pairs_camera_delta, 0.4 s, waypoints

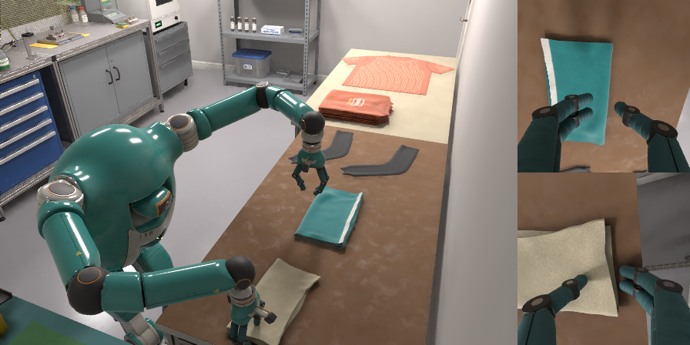R -21 398 1058, 9 78 62, -51 58 -64, 45, tips 0 -32 145, 12 30 146, -12 30 146. L 169 51 1388, 3 85 52, -91 -19 36, 30, tips 0 24 145, 12 -23 146, -12 -23 147. Base. Camera 1738, -3 -85 -53

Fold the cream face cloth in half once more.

R: position x=+1 y=+2 z=+3 rotation rx=+0.2 ry=-0.1 rz=+0.0 grip=-7 thumb thumb_x=+0 thumb_y=+4 thumb_z=+0 index index_x=+0 index_y=-4 index_z=+0 middle middle_x=+0 middle_y=-4 middle_z=+0 | L: position x=+1 y=+1 z=+0 grip=+1 thumb thumb_x=+0 thumb_y=+0 thumb_z=+0 index index_x=+0 index_y=+0 index_z=+0 middle middle_x=+0 middle_y=+0 middle_z=+0 | base forward=+0 left=+0 turn_left=+0.0
